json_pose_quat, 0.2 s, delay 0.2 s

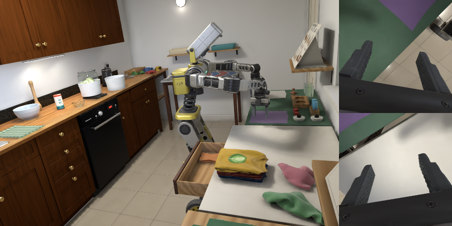R 461 -150 887, 0 0 -100, 92 -40 0, 66. L 452 202 926, 0 0 -100, -94 -34 0, 66. Base. Camera 364 -1817 1501, -28 91 -31, 96 25 -14
{"right": {"position": [0.461, -0.150, 0.887], "rotation": [0.002, -0.836, -0.548, 0.001], "gripper": 0.066}, "left": {"position": [0.452, 0.202, 0.926], "rotation": [0.000, -0.817, 0.577, 0.001], "gripper": 0.066}, "base": [0.000, 0.000, 0.000]}

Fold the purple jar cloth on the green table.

{"right": {"position": [0.482, -0.118, 0.881], "rotation": [-0.001, -0.801, -0.599, 0.000]}, "left": {"position": [0.490, 0.184, 0.905], "rotation": [0.004, -0.759, 0.651, -0.004]}}
